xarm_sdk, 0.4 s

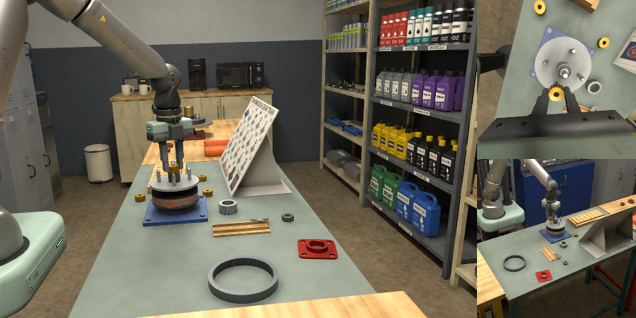R 402 259 969, 0 0 -100, 87 49 0, 30. Base. Camera 474 -727 1247, 10 96 -26, 99 -11 -3
arm.set_servo_cartesian([401.8, 258.8, 969.4, -180.0, 0.2, 119.5])
arm.set_gripper_position(229)
base.move(0.0, 0.0, 0.0)

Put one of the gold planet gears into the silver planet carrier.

arm.set_servo_cartesian([401.6, 257.5, 934.5, -180.0, 0.2, 119.5])
arm.set_gripper_position(0)
